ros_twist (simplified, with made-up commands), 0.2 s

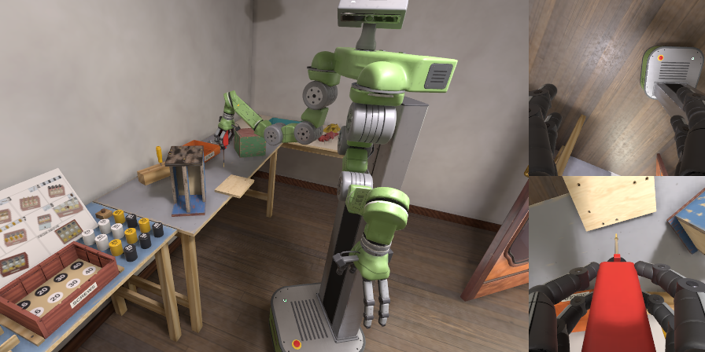R 465 -575 1067, 17 -16 -97, 70 72 1, 34, tips 19 -24 145, 18 26 145, -18 25 145, -18 -25 145. L 173 472 1066, 0 0 -100, 0 -100 0, 126, tips 18 74 147, 18 -74 147, -18 -74 147, -18 74 147. Base. Camera 509 874 1620, -17 -87 -47, -98 17 5

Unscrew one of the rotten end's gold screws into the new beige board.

right_twist: {linear: {x: -0.060, y: -0.098, z: -0.129}, angular: {x: 0.01, y: 0.01, z: -0.21}}
right_gripper: {position: 0.020}
right_thumb: {thumb_x: 0.000, thumb_y: 0.000, thumb_z: 0.000}
right_index: {index_x: 0.000, index_y: 0.000, index_z: 0.000}
right_middle: {middle_x: 0.000, middle_y: 0.000, middle_z: 0.000}
right_ring: {ring_x: 0.000, ring_y: 0.000, ring_z: 0.000}
left_twist: {linear: {x: 0.000, y: -0.002, z: 0.001}, angular: {x: 0.00, y: 0.00, z: 0.00}}
left_gripper: {position: 0.126}
left_thumb: {thumb_x: 0.000, thumb_y: 0.000, thumb_z: 0.000}
left_index: {index_x: 0.000, index_y: 0.000, index_z: 0.000}
left_middle: {middle_x: 0.000, middle_y: 0.000, middle_z: 0.000}
left_ring: {ring_x: 0.000, ring_y: 0.000, ring_z: 0.000}
cmd_vel: {linear: {x: 0.000, y: 0.000}, angular: {z: 0.00}}
